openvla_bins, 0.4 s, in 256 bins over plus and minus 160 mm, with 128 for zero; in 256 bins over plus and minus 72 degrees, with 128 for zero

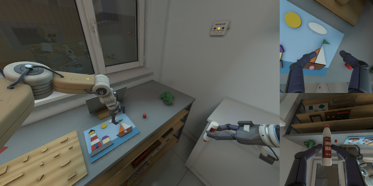R 312 164 402, -34 28 90, -88 25 -41, 19, tips 0 -17 146, 0 18 146. L -133 168 634, 11 66 75, 43 -71 56, 64, tips 0 45 146, 0 -36 147. Base. Head 14 31. Camera 543, 0 -85 -52

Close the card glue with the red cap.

128 128 128 128 128 128 7 128 128 128 128 128 128 170 123 134 149 161 163 102 128 124 127 128 135 127 128 128 128 128 128
